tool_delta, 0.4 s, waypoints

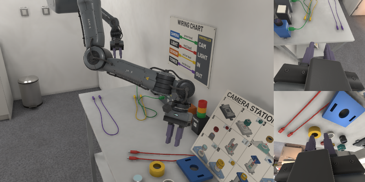R 132 578 783, -20 92 -33, 84 -1 -54, 25. L -135 503 1658, 11 57 -82, -99 0 -13, 30. Base. Camera 685, 0 42 91, 100 1 0

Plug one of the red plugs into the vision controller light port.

R487476494481482444500 L500499501500500501500 B500500501
